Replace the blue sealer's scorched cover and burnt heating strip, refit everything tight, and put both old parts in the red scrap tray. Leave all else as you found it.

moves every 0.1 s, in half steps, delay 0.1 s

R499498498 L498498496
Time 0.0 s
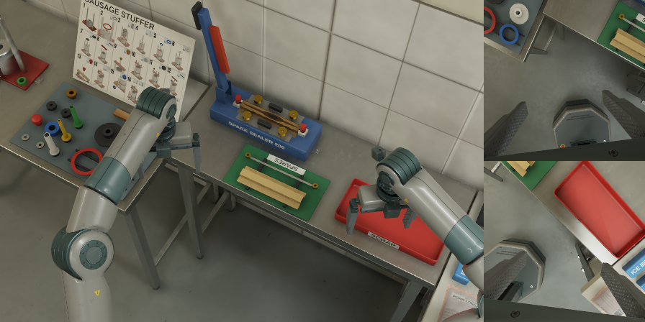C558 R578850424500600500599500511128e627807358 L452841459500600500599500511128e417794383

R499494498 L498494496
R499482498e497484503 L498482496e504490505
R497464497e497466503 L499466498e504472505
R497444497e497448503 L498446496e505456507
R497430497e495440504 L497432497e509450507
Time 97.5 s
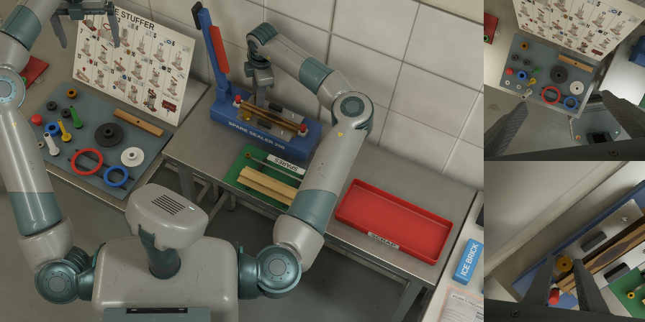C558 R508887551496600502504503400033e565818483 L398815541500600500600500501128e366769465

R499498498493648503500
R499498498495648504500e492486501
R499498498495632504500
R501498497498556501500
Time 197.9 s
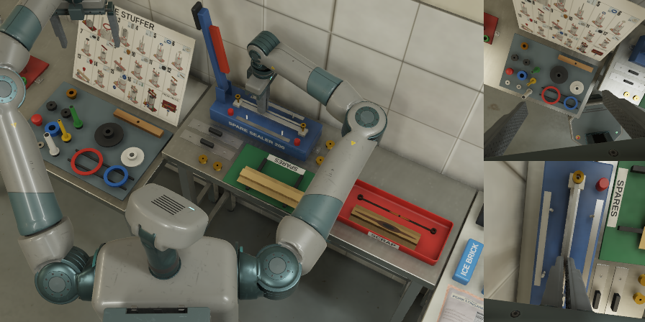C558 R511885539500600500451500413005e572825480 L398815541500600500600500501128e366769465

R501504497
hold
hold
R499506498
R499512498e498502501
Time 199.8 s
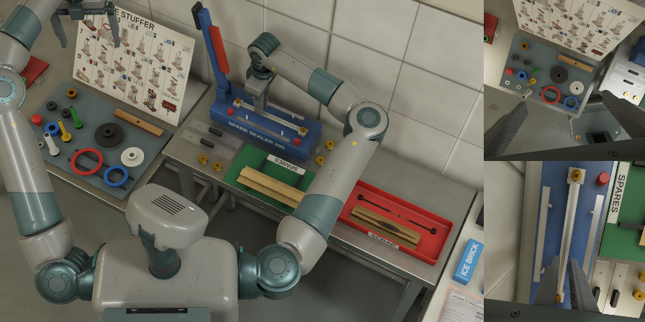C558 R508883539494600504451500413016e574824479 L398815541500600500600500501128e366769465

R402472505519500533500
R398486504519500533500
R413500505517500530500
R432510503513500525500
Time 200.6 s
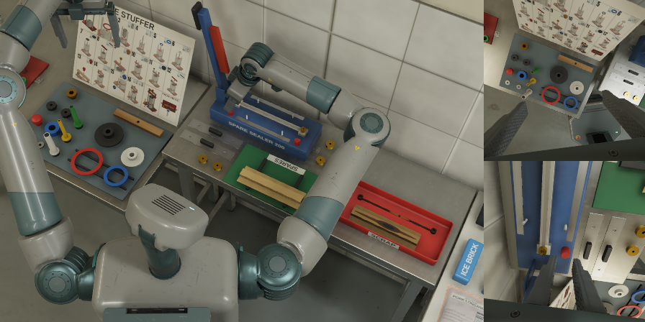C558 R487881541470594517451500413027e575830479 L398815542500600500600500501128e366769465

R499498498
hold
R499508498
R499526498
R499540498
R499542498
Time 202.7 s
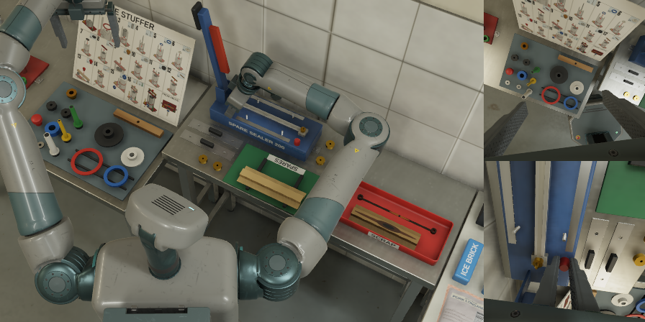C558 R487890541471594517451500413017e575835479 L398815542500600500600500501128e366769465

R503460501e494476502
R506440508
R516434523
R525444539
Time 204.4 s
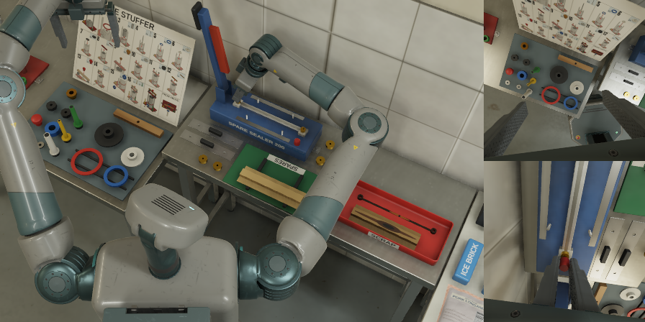C558 R493883550471594517451500413017e574831480 L398815541500600500600500501128e366769465

R499506498
hold
hold
hold
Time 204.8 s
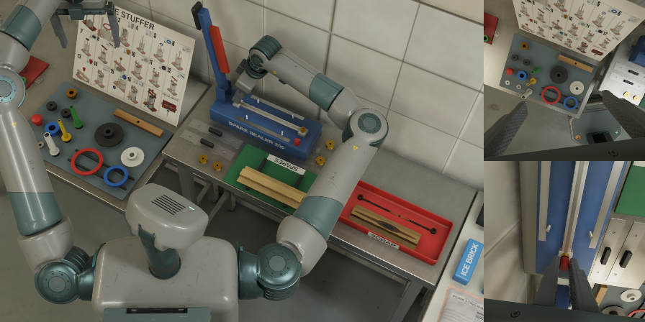C558 R493884550471594517451500413017e574831480 L398815541500600500600500501128e366769465

R499504498
R499510498
R499516498
R497518499
R497524499
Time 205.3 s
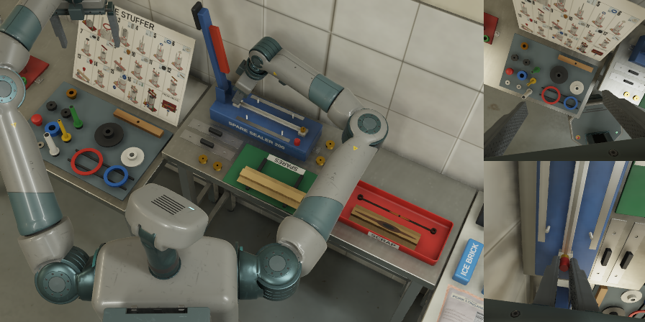C558 R493885550470594517451501413017e574832480 L398815541500600500600500501128e366769465

R496530500498500501500
R497532499
R497530499
R499520498
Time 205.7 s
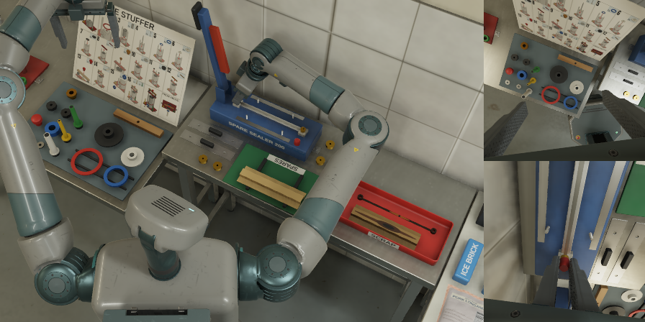C558 R493885550469593518450500413017e574833479 L398815541500600500600500500128e367769465

R501510497
R501508497
hold
hold
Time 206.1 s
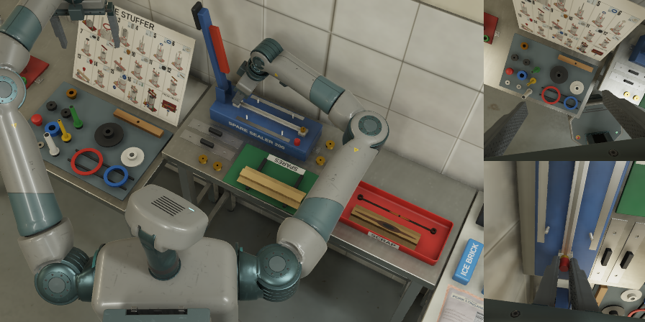C558 R493886550469594517451500413017e574833479 L398815541500600500600500501128e367769465

R501498497
R501490497
hold
R499488498
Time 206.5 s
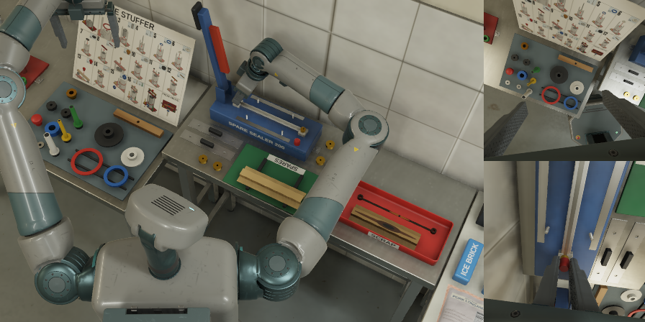C558 R493886550470594517451500413017e574833480 L398815542500600500600500501128e366769465

hold
hold
hold
hold
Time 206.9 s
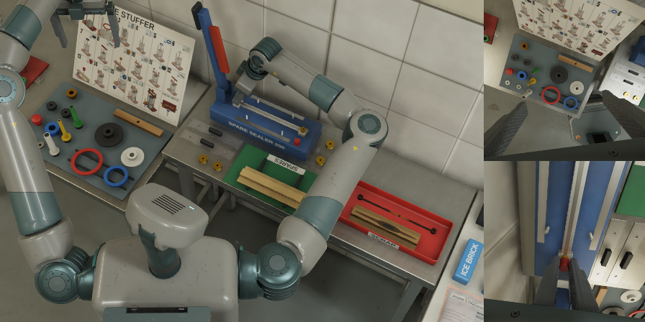C558 R493886550470594516451499413017e574833480 L398815542500600500600500501128e366769465

R501488497502500499510
hold
hold
hold
R499502498
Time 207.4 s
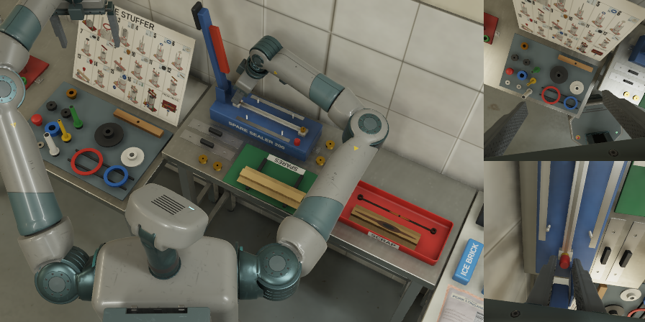C558 R493884549470594517451500413027e574832480 L398815541500600500600500501128e366769465

R499496498
R499488498
R499480498
R507474491499500498500
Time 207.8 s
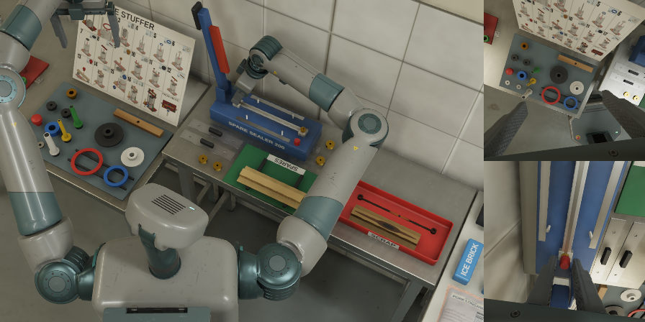C558 R493883550470594517451500413027e574831480 L398815542500600500600500501128e366769465

R523468477496500495500
R548466455493500490500
R574468434491500484500
R593476417490500481500e552470458
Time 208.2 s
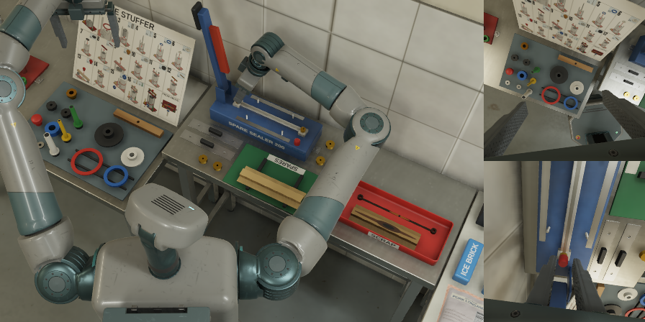C558 R497879546473595515451500413027e577828477 L398815542500600500600500501128e366769465

R606486407487500479500
R611492403487500479500
R613500402486500478500
R610504401486500478500
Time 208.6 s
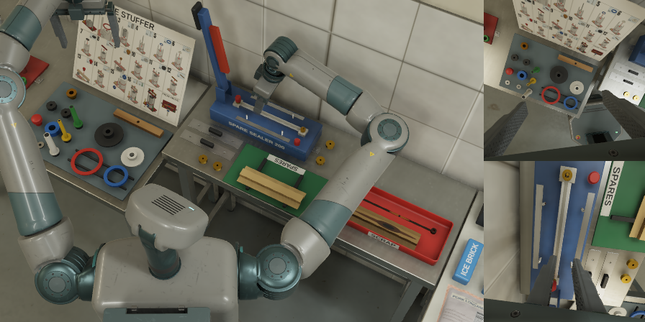C558 R514876532484598510450500413027e588824468 L398815541500600500600500501128e366769465

R607510404486500478500
R594516414487500479500
R577526430488500483500
R553526451492500486500
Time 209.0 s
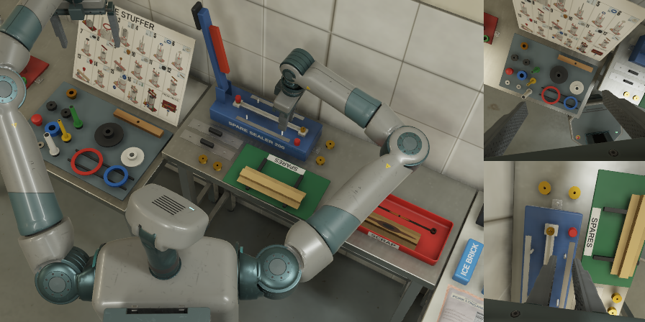C558 R531878517495600503450500413027e597825459 L398815541500600500600500501128e366769465

hold
R512506486
hold
R498498496
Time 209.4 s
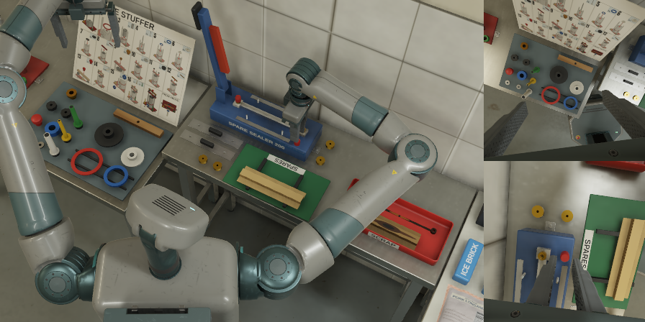C558 R536881513500600501451500413027e599826457 L398815542500600500600500501128e367769465

hold
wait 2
R499518498e497502503
R499536498
R499546498
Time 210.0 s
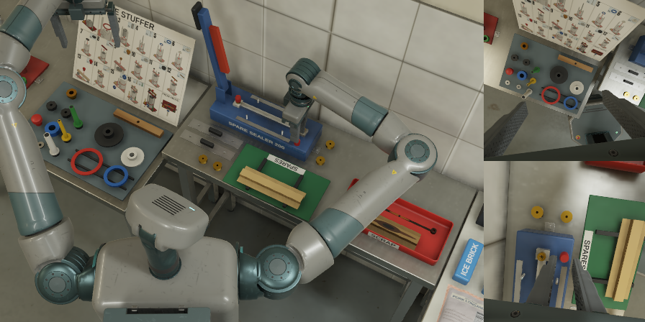C558 R536883513500600500450500413027e599826457 L398815541500600500600500501128e366769465

R499540498
R497530499
R499520498
R497512499
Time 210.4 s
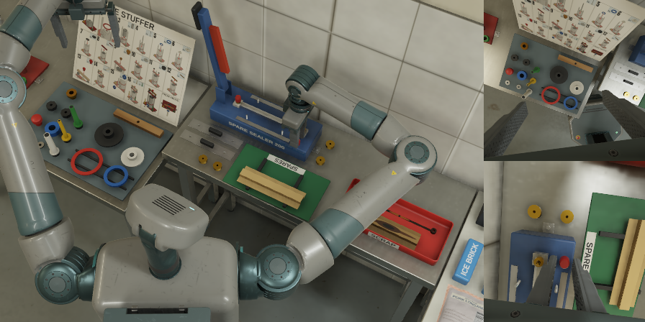C558 R536889513500600500450500413027e599829457 L398815542500600500600500501128e366769465

hold
R497502499
hold
R499498498500500500481
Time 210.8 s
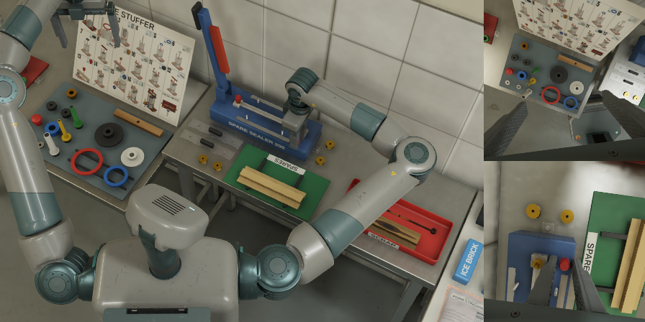C558 R536891513500600500450500413027e599829457 L398815541500600500600500501128e366769465

hold
hold
hold
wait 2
R498492496
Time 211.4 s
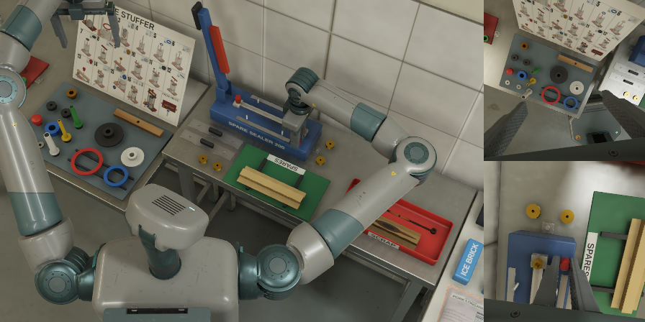C558 R536891513500600500450500413017e599829457 L398815541500600500600500501128e366769465

R499482498
R501460502
R504440509
R513434525
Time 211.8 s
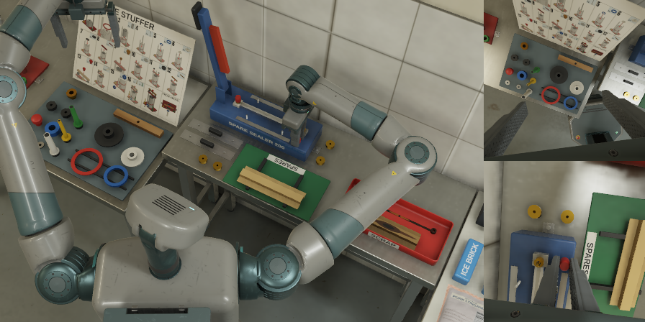C558 R536886513500600500450500413017e599827457 L398815541500600500600500501128e366769465

R520446542
R525478548
R522508543
R514518527
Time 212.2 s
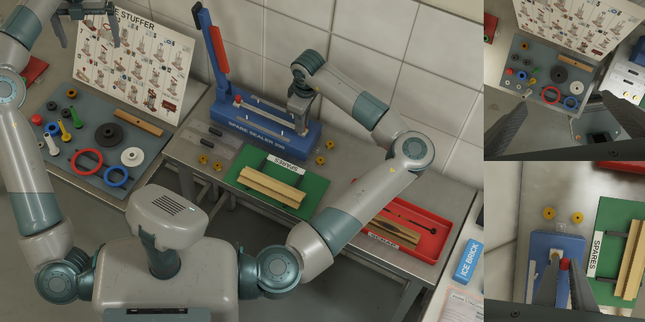C558 R540881520500600500450500413017e597826459 L398815542500600500600500501128e366769465

R507512512
R502502504
hold
hold
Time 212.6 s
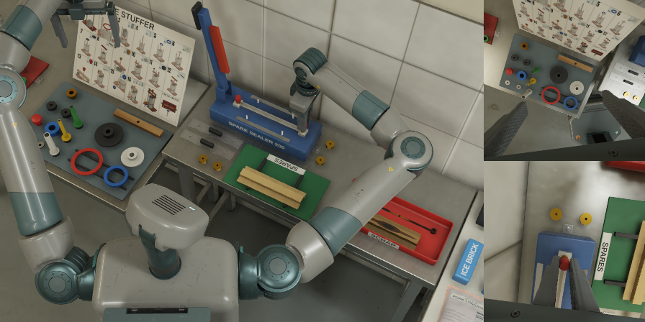C558 R541882522500600500450500413017e597826459 L398815541500600500600500501128e366769465

hold
R497500499
R497502497
R497508497
R498512496
R499510498
